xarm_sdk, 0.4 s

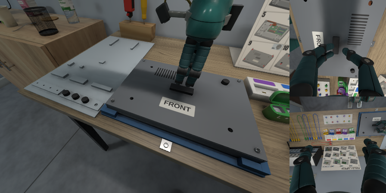R 397 -388 485, 0 0 -100, 0 100 0, 126, tips 0 -75 146, 12 74 147, -12 74 147. L 408 14 75, -3 0 -100, 100 0 -3, 21, tips 0 21 146, 12 -17 146, -12 -18 146. Base. Head 22 49. Camera 178 29 235, 61 24 -75, 37 -93 0
right.set_servo_cartesian([397.3, -388.0, 485.4, 179.9, 0.2, 179.9])
right.set_gripper_position(850)
right.move_thumb(0.0, -74.9, 145.6)
right.move_index(11.5, 73.6, 146.7)
right.move_middle(-11.5, 73.6, 146.7)
left.set_servo_cartesian([408.2, 14.3, 75.0, -178.4, 0.0, 89.8])
left.set_gripper_position(141)
left.move_thumb(0.0, 20.6, 146.0)
left.move_index(11.5, -17.2, 146.4)
left.move_middle(-11.5, -17.7, 146.2)
base.move(0.0, 0.0, 0.0)
head.move(21.7, 48.8)

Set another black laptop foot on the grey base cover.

right.set_servo_cartesian([397.6, -388.0, 484.5, 179.8, 0.2, 179.9])
left.set_servo_cartesian([357.6, 122.1, 75.1, -177.9, -0.2, 89.8])
left.set_gripper_position(131)
left.move_thumb(0.0, 18.4, 145.4)
left.move_index(11.5, -17.3, 146.3)
left.move_middle(-11.5, -17.8, 146.2)
